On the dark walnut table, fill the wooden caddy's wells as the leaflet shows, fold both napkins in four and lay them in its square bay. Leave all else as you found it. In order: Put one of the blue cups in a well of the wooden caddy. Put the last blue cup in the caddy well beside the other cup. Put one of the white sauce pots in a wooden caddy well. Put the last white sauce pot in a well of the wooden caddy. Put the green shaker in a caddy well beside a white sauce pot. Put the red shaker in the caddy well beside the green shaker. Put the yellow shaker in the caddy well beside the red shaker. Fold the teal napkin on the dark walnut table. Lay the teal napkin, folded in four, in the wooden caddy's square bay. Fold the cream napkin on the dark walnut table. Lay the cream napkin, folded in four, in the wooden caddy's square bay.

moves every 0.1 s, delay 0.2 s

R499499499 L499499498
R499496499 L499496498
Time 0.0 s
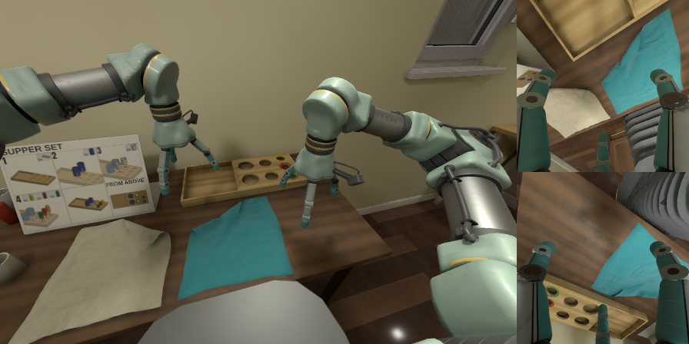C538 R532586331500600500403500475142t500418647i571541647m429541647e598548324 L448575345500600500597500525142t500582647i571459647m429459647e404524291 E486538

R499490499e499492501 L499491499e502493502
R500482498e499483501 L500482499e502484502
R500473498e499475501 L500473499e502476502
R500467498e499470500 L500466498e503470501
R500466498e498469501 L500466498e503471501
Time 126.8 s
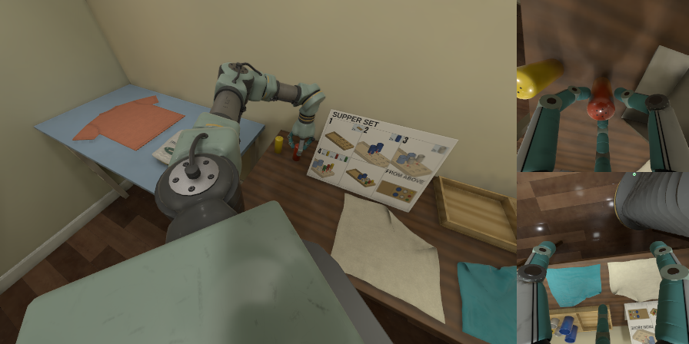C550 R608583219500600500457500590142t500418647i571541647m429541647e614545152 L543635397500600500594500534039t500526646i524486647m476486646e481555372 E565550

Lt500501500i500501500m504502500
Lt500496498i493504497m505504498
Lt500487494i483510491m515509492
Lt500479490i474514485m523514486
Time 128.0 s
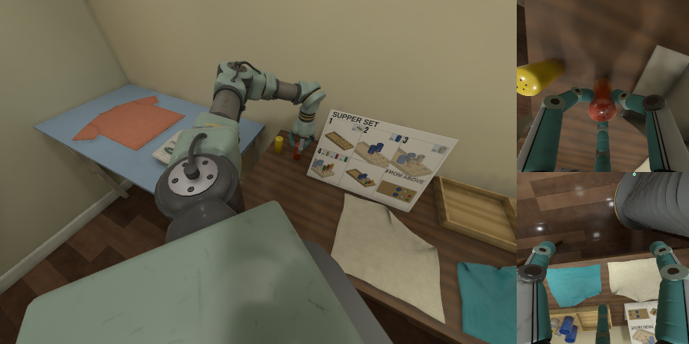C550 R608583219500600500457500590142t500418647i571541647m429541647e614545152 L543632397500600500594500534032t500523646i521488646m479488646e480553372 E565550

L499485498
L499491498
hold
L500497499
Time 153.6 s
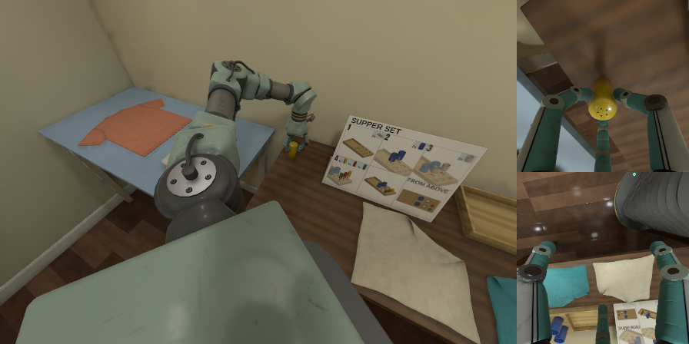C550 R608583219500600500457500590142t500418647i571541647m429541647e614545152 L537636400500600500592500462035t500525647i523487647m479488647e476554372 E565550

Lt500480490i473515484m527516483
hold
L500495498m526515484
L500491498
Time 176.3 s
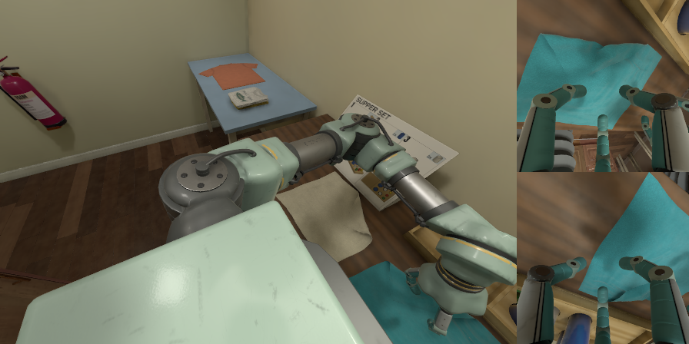C551 R621630217500600500460500592056t500464646i531518647m469518647e610572147 L601628256527593475595471494056t500536646i531482647m469482647e554568332 E565550

hold
hold
hold
E493501
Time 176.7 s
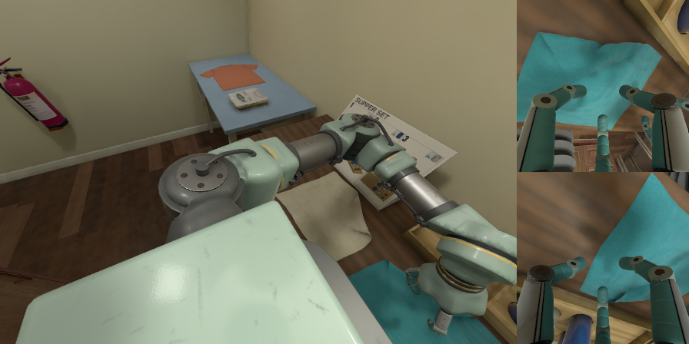C550 R621630218500600501460499592056t500464646i531518647m469518647e609572149 L601628257527593475596471494056t500536646i531482647m469482647e553568334 E565550

E472502
E441505
E407508
E379510
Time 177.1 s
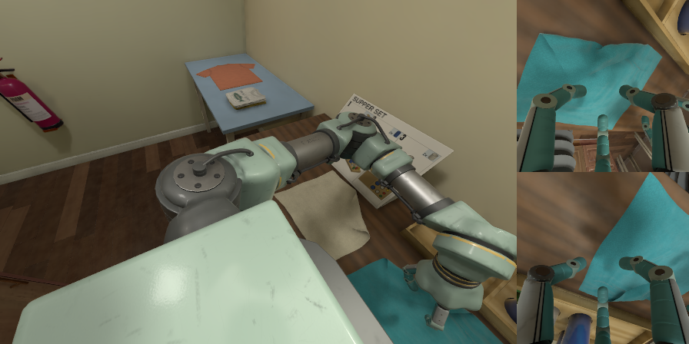C551 R621630225500600500455500589056t500464646i531518647m469518647e615572155 L599628263528593477596471500056t500536646i531482647m469482647e547568337 E562550

E360512
E354512
E360512
E378510
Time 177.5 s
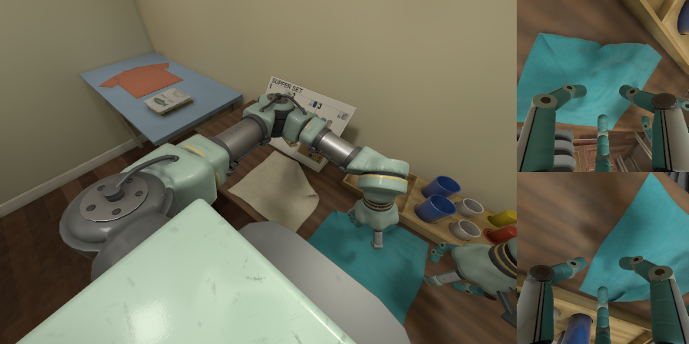C553 R608629286500600500417500555056t500464646i531518647m469518647e637571221 L570627307536593494583471547056t500536646i531482647m469482647e488567346 E532553

E407508
E443505
hold
hold
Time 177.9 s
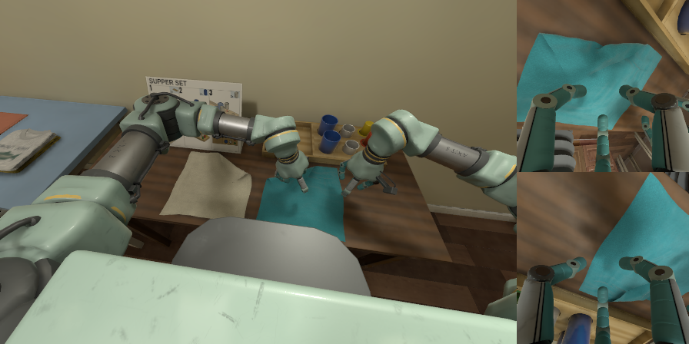C556 R568628332500600500400500508056t500464646i531518647m469518647e624570289 L524626332534593512550471582056t500536646i531482647m469482647e434566326 E503555

hold
hold
hold
hold
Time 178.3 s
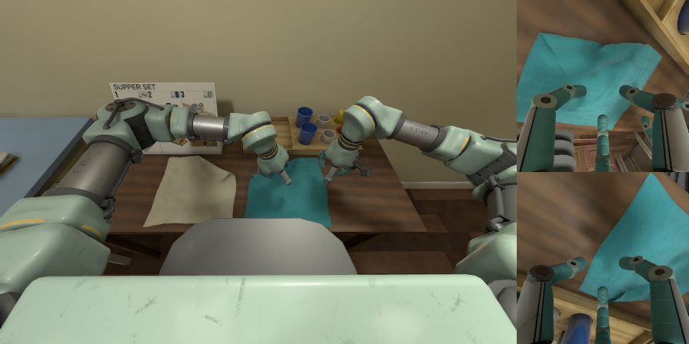C556 R561628336500600500400500501056t500464646i531518647m469518647e620570297 L518626333534593514545471585056t500536646i531482647m469482647e428566322 E500555

R499500499 L499503499
R499502499 L499508498
R500505499 L499518498
R500508499 L500526497
R500510498 L500531497
R500512498 L500531498
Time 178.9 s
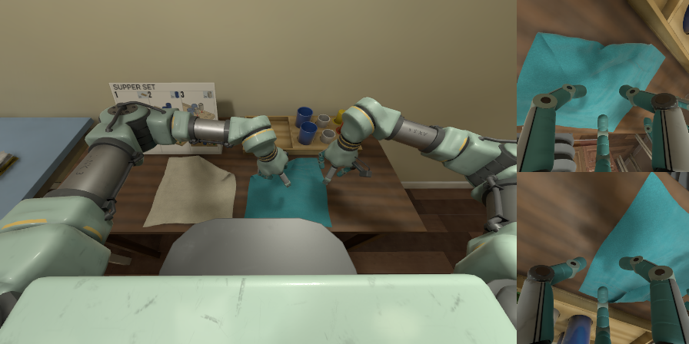C556 R561630336500600500400500501056t500464646i531518647m469518647e620571297 L518631333533593514545471585056t500536646i531482647m469482647e428570321 E500555

R500512498500501499500 L499528498
R500510499 L499522499
R499508499 L499516499
R499505499 L499510499
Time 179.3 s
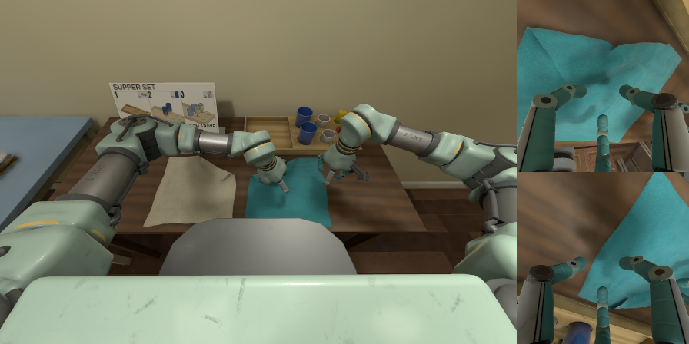C556 R562634335500600500400500502056t500464646i531518647m469518647e620573296 L518641333534593514545471585056t500536646i531482647m469482647e429576320 E500555

hold
hold
hold
L499499499
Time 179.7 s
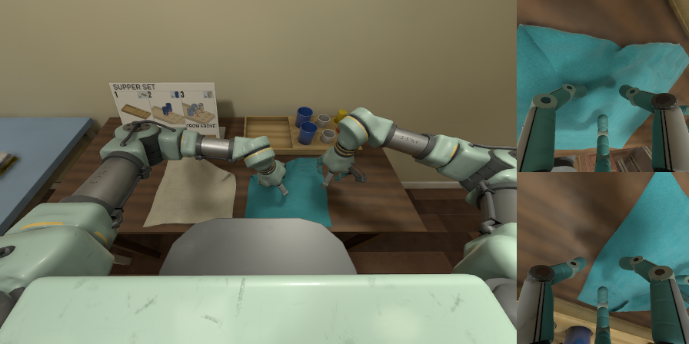C556 R562636335500600500400500502056t500464646i531518647m469518647e620574296 L518644333534593514545471585056t500536646i531482646m469482647e429578319 E500555

L499500499
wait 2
L499500500
L496500505i501499501
L493500511
L491499516i502499501
R499499499 L490499518i504499501
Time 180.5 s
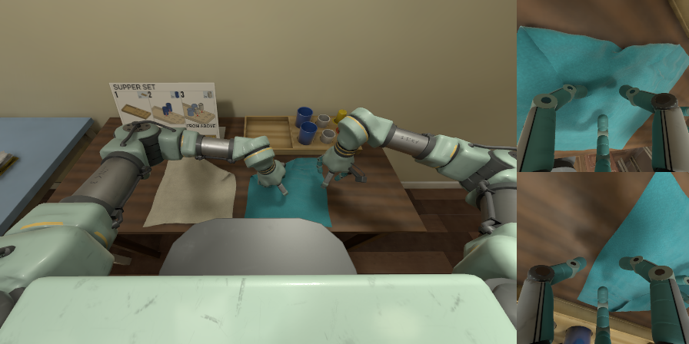C556 R562636336500600500400500502056t500464646i531518647m469518647e620574296 L517644334533593514545471585055t500536646i529482646m469482647e428578319 E500555

L490499519
L490500518
L493500512i505499501
hold
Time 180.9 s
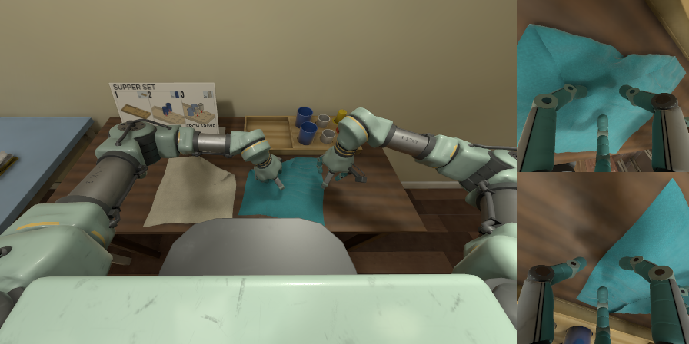C556 R562636335500600500400500502056t500464646i531518647m469518647e620574296 L514644340533593514545471585055t500536646i529483646m469482647e426577319 E500555

Li505498501
L499500500i505498501
hold
Li506497501
R498499498500499500500
